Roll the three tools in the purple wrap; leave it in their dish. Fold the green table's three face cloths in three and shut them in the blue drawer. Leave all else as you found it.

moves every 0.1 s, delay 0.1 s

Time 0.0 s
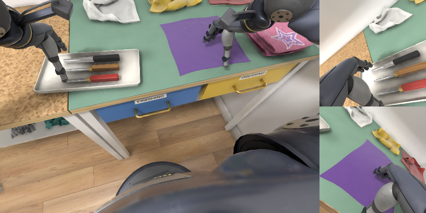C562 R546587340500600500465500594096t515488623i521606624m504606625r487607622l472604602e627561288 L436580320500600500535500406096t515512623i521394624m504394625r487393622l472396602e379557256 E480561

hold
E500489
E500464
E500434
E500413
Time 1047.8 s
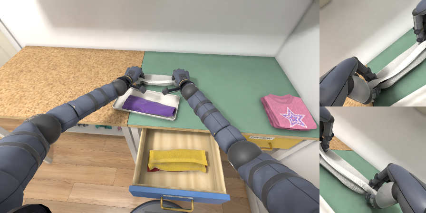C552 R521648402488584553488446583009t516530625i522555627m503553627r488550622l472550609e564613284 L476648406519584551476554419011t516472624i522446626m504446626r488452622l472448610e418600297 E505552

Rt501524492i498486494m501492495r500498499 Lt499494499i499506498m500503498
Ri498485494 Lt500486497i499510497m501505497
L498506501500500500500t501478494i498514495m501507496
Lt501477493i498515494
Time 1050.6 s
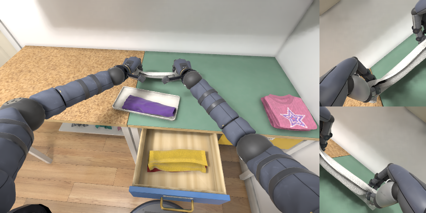C553 R521632401489587549488450586006t516533625i521555626m505554627r487547622l472549609e570608287 L476632404518587546476550417006t516470625i519449626m505450627r488453622l472451610e411586301 E505552

R502482494495500499500 L499481495496500502500
R503481492495501499500 L500481492496500502500
R503480490495501499500 L500480490495500502500
R503481489495500499500 L500481489495500502500
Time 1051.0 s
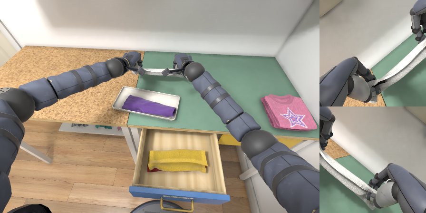C552 R522624398491590543488457589006t516533625i521554626m505554626r487547622l472549609e573605289 L476625401516590541475544414006t516471625i519450625m505450627r488453622l472451610e408578303 E505552

R503488492 L500488493
hold
L498499500
hold
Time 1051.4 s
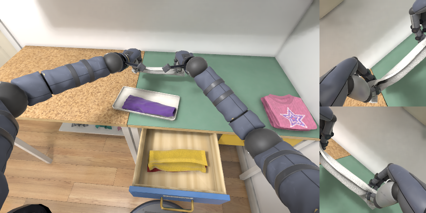C552 R522622395491591540487459590006t516533625i521554626m505553626r487547622l472549609e574605289 L477622399515591539474541413006t516471625i519450625m505451626r488453622l472451610e406575303 E505552

hold
hold
hold
hold
R505500488499500500500 L501500487498500501500
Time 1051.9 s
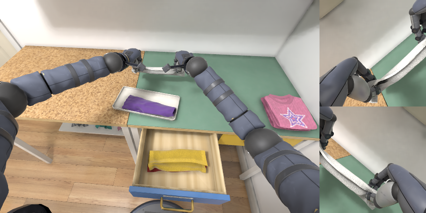C552 R522622395491591540487459590006t516533625i521554626m505553626r487547622l472549609e574605289 L477621399515591539474541413006t516471625i519450625m505451626r488453622l472451610e406575303 E505552

R508500474498500500500 L505500474e489498494
R510500467497500499500 L507499468498499501500
R510499467497500499500 L506499468497499501500
R510501469497501500500 L506501468497500501500
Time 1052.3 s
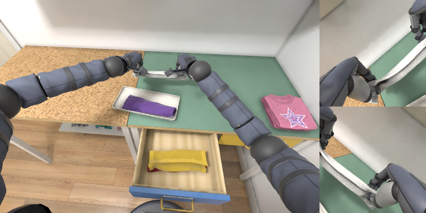C552 R525621385491592538487462591006t516533625i521554626m505553626r487547622l472549609e581610283 L479621388514592536474539411006t516471625i519450625m505451626r488453622l472451610e402575300 E505552

R510502469497501500500e519507485 L506501469497500501500
R510501469497500499500 L507501469497500501500
R510501468497500499500 L507500469497500501500
R511501468497500499500 L507500469497500501500e495498497
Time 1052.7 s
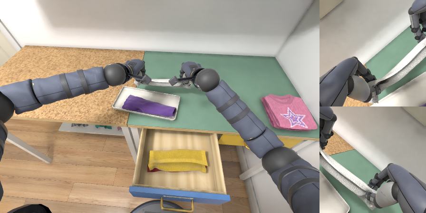C553 R529622371492594534487465593006t516533625i521554626m505553626r487547622l472549609e589613276 L483622375514594532474535410006t516471625i519450625m505451626r488453622l472451610e399577298 E505552

R511501469497500499500 L507501469497500501500
R511501469497500500500 L508502469497500502500
R511502468497500500500 L508502468
R512503468497500499500 L509502468498500501500
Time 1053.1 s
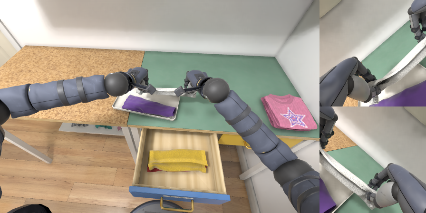C552 R532622359492595531487468594006t516533625i521554626m505553626r487547622l472549609e594614270 L487622363513595529473531409006t516471625i519450625m505451626r488453622l472451610e398577297 E505552

R513503468497500499500 L509502468497500501500e502503500
R513503468497500499500 L510503468497500501500e504502502
R513504468497501499500 L510504468498500501500
R512505469497501500500 L509505469498500501500
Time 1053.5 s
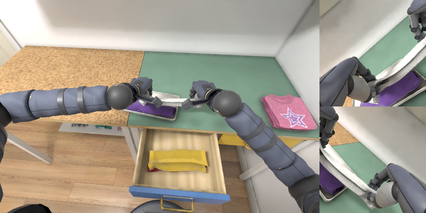C552 R537623345493596528486472595005t516533624i521554626m505553626r487547622l472549609e601616261 L491623349512596526473528408005t516471625i519451625m505451626r488453622l472451610e399579297 E505552

R511505470 L508505470497500501500
R509506471498500499500e517497479 L506506471
R508508472 L505508472
R508511473 L505511473499500501500e507509500
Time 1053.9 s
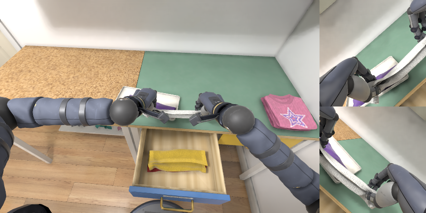C552 R541626331493597525487475596005t516533624i521554626m505553626r487547622l472549609e609616250 L496626334511597523473526407005t516471625i519451625m505451626r488453622l472451610e402584297 E505552

R507513474 L504513473
R507516475 L503516475
R506518477 L502518477
R504519480 L502519481
